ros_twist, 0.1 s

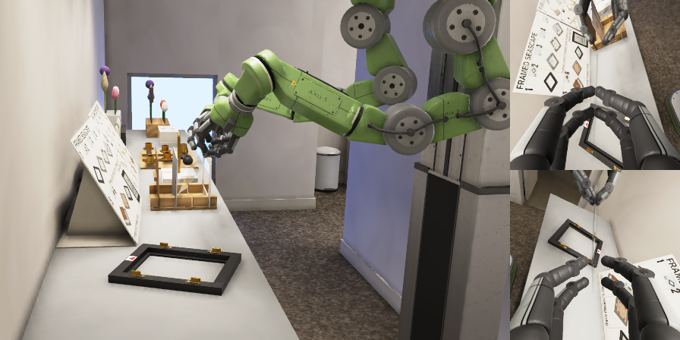R 492 -248 237, 45 72 -52, 84 -14 53, 18, tips 18 -17 146, 18 17 147, -18 17 146, -18 -18 147. L 505 -89 269, 30 -65 -70, -87 13 -48, 0, tips 18 6 146, 18 -7 146, -18 -6 146, -18 6 145. Base. Camera 748 1174 510, -26 -94 -23, -96 26 4

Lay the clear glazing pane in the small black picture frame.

right_twist: {linear: {x: -0.046, y: -0.257, z: -0.028}, angular: {x: -0.81, y: 0.49, z: 0.31}}
right_gripper: {position: 0.018}
right_thumb: {thumb_x: 0.000, thumb_y: 0.000, thumb_z: 0.000}
right_index: {index_x: 0.000, index_y: 0.000, index_z: 0.000}
right_middle: {middle_x: 0.000, middle_y: 0.000, middle_z: 0.000}
right_ring: {ring_x: 0.000, ring_y: 0.000, ring_z: 0.000}
left_twist: {linear: {x: -0.040, y: 0.155, z: 0.175}, angular: {x: -0.04, y: 0.76, z: 0.11}}
left_gripper: {position: 0.000}
left_thumb: {thumb_x: 0.000, thumb_y: 0.000, thumb_z: 0.000}
left_index: {index_x: 0.000, index_y: 0.000, index_z: 0.000}
left_middle: {middle_x: 0.000, middle_y: 0.000, middle_z: 0.000}
left_ring: {ring_x: 0.000, ring_y: 0.000, ring_z: 0.000}
cmd_vel: {linear: {x: 0.000, y: 0.000}, angular: {z: 0.00}}
